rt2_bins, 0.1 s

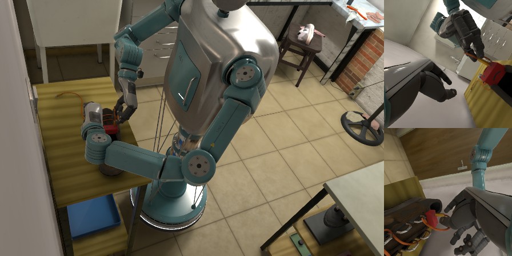R 386 76 193, 54 16 -83, -16 98 9, 6, tips 15 32 124, 16 62 125, 7 43 74. L 484 62 206, 19 -63 -75, 27 77 -58, 7, tips 15 -31 124, 15 -62 125, 7 -44 74. Base. Camera 604 781 1010, -42 -54 -73, -89 38 23

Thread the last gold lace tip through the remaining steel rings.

0 127 127 139 130 130 126 240 128 128 128 128 128 128 128 128 128 128 128 128 128 128 128 238 128 128 128 128 128 128 128 128 128 128 128 128
